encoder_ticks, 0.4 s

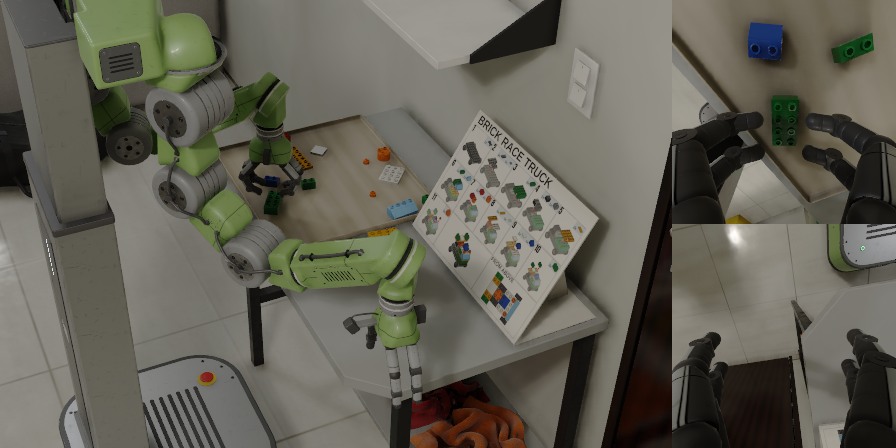R joints 55 -6 46 78 107 163 -30, 311 -529 101, 0 0 -100, 14 99 0, 126, tips 18 -74 147, 18 74 147, -18 74 147, -18 -74 147. L joints -14 -37 48 99 124 143 -75, 339 129 46, 0 -1 -100, 84 -54 0, 38, tips 18 27 131, 18 -27 131, -18 -27 131, -18 27 131. Torso joints 651. Base. Camera -322 -1700 1439, 32 72 -61, 91 -41 0
2676,1978,2568,2936,3267,3897,1704,126,18,-74,147,18,74,147,-18,74,147,-18,-74,147,1884,1632,2594,3174,3460,3676,1199,38,18,27,131,18,-27,131,-18,-27,131,-18,27,131,651,0,0,2048

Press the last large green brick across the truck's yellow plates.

2676,1978,2567,2937,3267,3897,1705,126,18,-74,147,18,74,147,-18,74,147,-18,-74,147,1876,1644,2573,3175,3472,3658,1224,38,18,27,131,18,-27,130,-18,-26,130,-18,26,131,651,0,0,2048
